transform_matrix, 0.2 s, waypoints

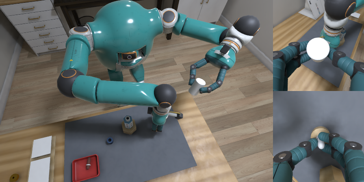R 561 -32 886, 1 0 -100, 86 -51 1, 2, tips 0 -9 146, 12 8 147, -12 12 147. L 551 102 1096, 35 -79 -51, -92 -40 0, 25, tips 0 22 145, 12 -20 146, -12 -20 146. Base. Camera 744 -187 1496, -52 18 -84, 35 94 -1
right matrix: 0.509 0.861 0.010 0.561 0.861 -0.509 -0.002 -0.032 0.003 0.009 -1.000 0.886; gripper: 0.002; thumb: 0.000 -0.009 0.146; index: 0.012 0.008 0.147; middle: -0.012 0.012 0.147
left matrix: 0.202 -0.916 0.346 0.551 -0.468 -0.401 -0.788 0.102 0.860 -0.003 -0.510 1.096; gripper: 0.025; thumb: 0.000 0.022 0.145; index: 0.012 -0.020 0.146; middle: -0.012 -0.020 0.146
base: 0.000 0.000 0.000

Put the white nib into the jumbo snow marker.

right matrix: 0.509 0.861 0.009 0.561 0.861 -0.509 -0.002 -0.032 0.003 0.009 -1.000 0.893; gripper: 0.000; thumb: 0.000 -0.005 0.145; index: 0.012 0.006 0.146; middle: -0.012 0.010 0.146
left matrix: 0.202 -0.916 0.346 0.551 -0.468 -0.401 -0.787 0.102 0.860 -0.003 -0.510 1.095; gripper: 0.010; thumb: 0.000 -0.002 0.135; index: 0.012 0.001 0.138; middle: -0.012 -0.002 0.139
base: -0.001 0.000 0.000
